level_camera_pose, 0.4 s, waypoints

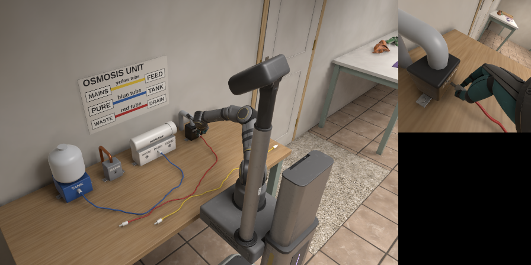R 18 1025 1482, -36 91 18, 73 16 66, 3, tips 14 29 104, 13 50 106, 6 38 53. Base. Camera 1074, 1 56 83, 100 -2 0
R504756620464591518573516566003t500500500i500500500m500500500 B500500500

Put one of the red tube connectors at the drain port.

R503756622464591518573516566000t500512496i502487496
